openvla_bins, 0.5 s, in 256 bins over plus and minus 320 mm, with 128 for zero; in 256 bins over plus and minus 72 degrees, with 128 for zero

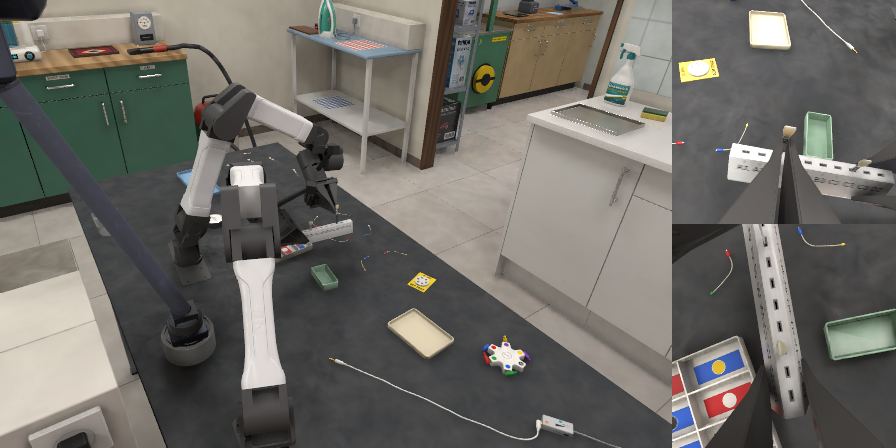R -81 31 1155, 45 61 65, 42 50 -76, 27. L -2 -38 1160, 35 87 -35, -91 22 -36, 4. Camera 727, 3 -85 -53

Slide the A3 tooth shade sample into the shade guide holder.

128 128 128 128 128 128 74 128 130 129 128 128 128 12
